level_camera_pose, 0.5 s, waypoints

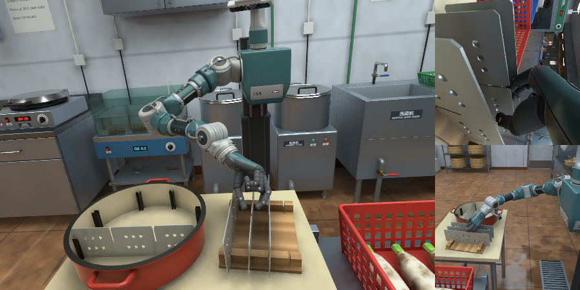R 54 404 580, -7 69 -72, 99 -1 -11, 19, tips 15 30 125, 23 64 125, 6 64 125, -10 40 66, -21 39 60. Camera 495, -3 37 93, 100 8 0
R514601395493569428599499489019t500500500i500500500m500500500r500500500l500500500

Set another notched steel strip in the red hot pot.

R514601395493569428599499489009t500506500i501495500m500495500
